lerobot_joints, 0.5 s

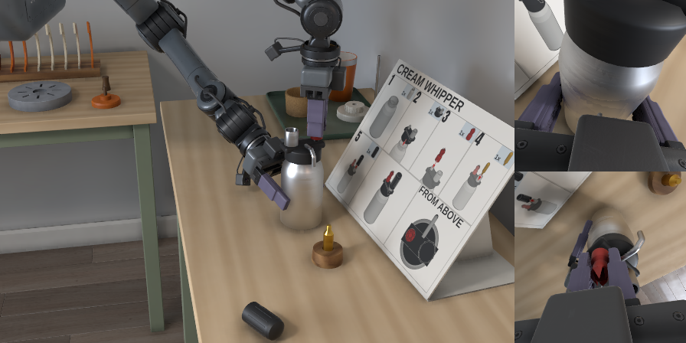R joints 114 -3 -145 76 -38 35 -173, 573 -59 1043, 0 0 -100, -23 -97 0, 21. L joints 35 25 -77 84 3 -13 46, 546 -66 907, 61 -69 -40, -75 -66 0, 78. Torso joints 607. Base. Camera 492 -1244 1549, -2 89 -45, 100 2 0
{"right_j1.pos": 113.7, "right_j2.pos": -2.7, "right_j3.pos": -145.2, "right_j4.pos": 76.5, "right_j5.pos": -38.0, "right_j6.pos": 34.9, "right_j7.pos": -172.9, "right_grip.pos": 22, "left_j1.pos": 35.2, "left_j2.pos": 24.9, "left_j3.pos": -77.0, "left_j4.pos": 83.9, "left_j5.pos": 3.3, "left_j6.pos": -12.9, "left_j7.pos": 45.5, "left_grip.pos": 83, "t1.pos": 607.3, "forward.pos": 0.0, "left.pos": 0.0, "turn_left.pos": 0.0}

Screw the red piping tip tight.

{"right_j1.pos": 107.8, "right_j2.pos": 2.2, "right_j3.pos": -132.5, "right_j4.pos": 73.1, "right_j5.pos": -53.9, "right_j6.pos": 28.6, "right_j7.pos": -139.5, "right_grip.pos": 16, "left_j1.pos": 35.4, "left_j2.pos": 25.0, "left_j3.pos": -76.9, "left_j4.pos": 84.2, "left_j5.pos": 2.9, "left_j6.pos": -13.3, "left_j7.pos": 45.7, "left_grip.pos": 73, "t1.pos": 606.1, "forward.pos": 0.0, "left.pos": 0.1, "turn_left.pos": 0.0}
